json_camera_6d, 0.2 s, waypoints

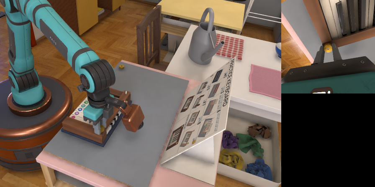R -141 120 842, -7 76 64, 46 -55 70, 25. Camera 731, 8 -76 -64
{"arm": {"position": [-0.141, 0.120, 0.842], "rotation": [-0.886, -0.345, 0.310, 0.458, -0.547, 0.701], "gripper": 0.025}}

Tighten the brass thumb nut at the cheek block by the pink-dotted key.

{"arm": {"position": [-0.142, 0.120, 0.843], "rotation": [-0.447, -0.600, 0.663, 0.891, -0.238, 0.386], "gripper": 0.000}}
